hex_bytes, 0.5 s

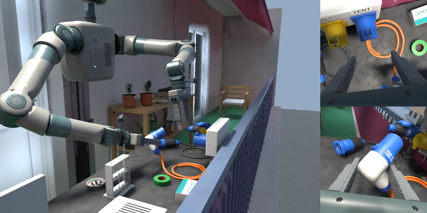R -35 377 1112, 66 32 68, 74 -13 -66, 64. L 112 288 1080, 16 98 -14, -52 -4 -86, 80. Camera 483, 0 18 98, 100 0 0

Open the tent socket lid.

80A80F8217B185B8BE9328717FB8438577BE75A5F3
